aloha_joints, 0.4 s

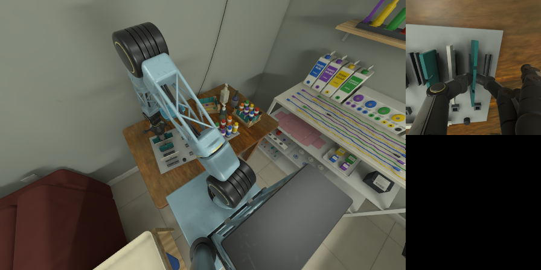R joints -11 46 -1 114 -5 14 23, 669 95 71, 11 -2 -99, 98 -13 11, 0, tips 0 -11 174, 30 106 171, 0 11 177, -30 106 171. Torso joints 568. Camera -1 163 948, 47 -32 -82, -56 -83 0
[-0.186, 0.802, -0.019, 1.989, -0.088, 0.248, 0.393, 0.00, 0.000, -0.011, 0.174, 0.030, 0.106, 0.171, 0.000, 0.011, 0.177, -0.030, 0.106, 0.171, 0.568]

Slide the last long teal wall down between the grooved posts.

[-0.176, 0.762, -0.015, 2.000, -0.088, 0.277, 0.385, 0.00, 0.000, 0.021, 0.154, 0.030, 0.103, 0.173, 0.000, -0.039, 0.140, -0.030, 0.098, 0.176, 0.568]
